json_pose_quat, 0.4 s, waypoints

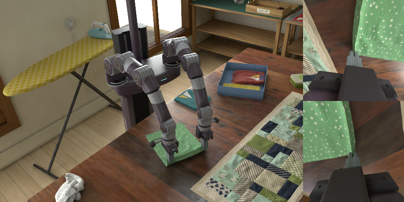R 542 -119 59, 1 0 -100, 100 -4 1, 2. L 548 91 57, 1 -1 -100, -100 5 -1, 2. Base. Camera 1559 -634 1214, -76 33 -56, 45 89 -9
{"right": {"position": [0.542, -0.119, 0.059], "rotation": [0.004, 0.721, 0.693, 0.004], "gripper": 0.002}, "left": {"position": [0.548, 0.091, 0.057], "rotation": [0.002, -0.690, 0.723, -0.006], "gripper": 0.002}, "base": [0.000, 0.000, 0.000]}

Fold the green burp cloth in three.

{"right": {"position": [0.510, -0.117, 0.105], "rotation": [0.003, 0.721, 0.693, 0.002], "gripper": 0.000}, "left": {"position": [0.518, 0.093, 0.103], "rotation": [0.001, -0.690, 0.723, -0.004], "gripper": 0.000}}
